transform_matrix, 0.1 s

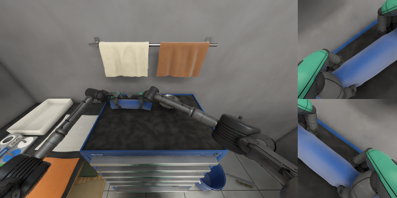R 614 60 133, 11 21 -97, 97 18 15, 16, tips 16 26 124, 21 59 125, 3 54 126, -12 49 122, -28 90 109. L 613 190 134, 10 -20 -97, -97 19 -14, 18, tips 15 -29 124, 21 -65 125, 4 -60 125, -13 -59 122, -28 -59 109. Base. Head 0 36. Camera 100 0 580, 79 0 -61, 0 -100 0
right matrix: -0.205 0.973 0.108 0.614 0.962 0.180 0.206 0.060 0.181 0.146 -0.973 0.133; gripper: 0.016; thumb: 0.016 0.026 0.124; index: 0.021 0.059 0.125; middle: 0.003 0.054 0.126; ring: -0.012 0.049 0.122; little: -0.028 0.090 0.109
left matrix: -0.210 -0.972 0.104 0.613 -0.962 0.186 -0.201 0.190 0.176 -0.142 -0.974 0.134; gripper: 0.018; thumb: 0.015 -0.029 0.124; index: 0.021 -0.065 0.125; middle: 0.004 -0.060 0.125; ring: -0.013 -0.059 0.122; little: -0.028 -0.059 0.109
base: 0.000 0.000 0.000
head: -0.001 0.629

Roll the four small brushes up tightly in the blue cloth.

right matrix: -0.206 0.973 0.106 0.614 0.962 0.181 0.206 0.060 0.181 0.144 -0.973 0.131; gripper: 0.001; thumb: 0.016 0.037 0.121; index: 0.020 0.053 0.123; middle: 0.004 0.048 0.124; little: -0.028 0.091 0.109
left matrix: -0.210 -0.972 0.103 0.613 -0.961 0.186 -0.202 0.189 0.178 -0.141 -0.974 0.133; gripper: 0.004; thumb: 0.016 -0.039 0.121; index: 0.020 -0.060 0.124; middle: 0.005 -0.057 0.124; ring: -0.013 -0.058 0.121
head: -0.003 0.629
